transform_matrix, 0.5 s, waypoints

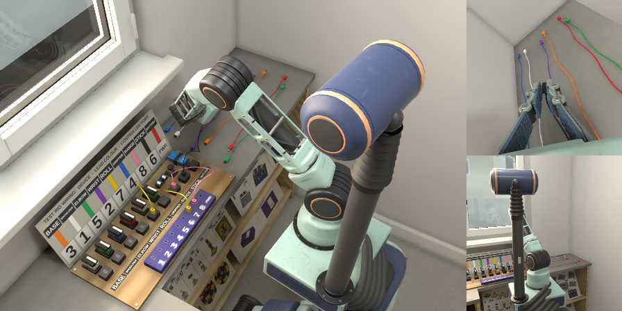R 567 -243 76, 24 -80 -56, -93 -2 -36, 11. Base. Camera -216 727 1187, 40 -54 -74, -81 -59 0
matrix: -0.278 -0.931 0.236 0.567 -0.606 -0.021 -0.795 -0.243 0.745 -0.364 -0.559 0.076; gripper: 0.011
base: 0.000 0.000 0.000

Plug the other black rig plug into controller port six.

matrix: -0.783 -0.603 0.154 0.533 -0.489 0.443 -0.751 -0.174 0.384 -0.663 -0.642 0.113; gripper: 0.000
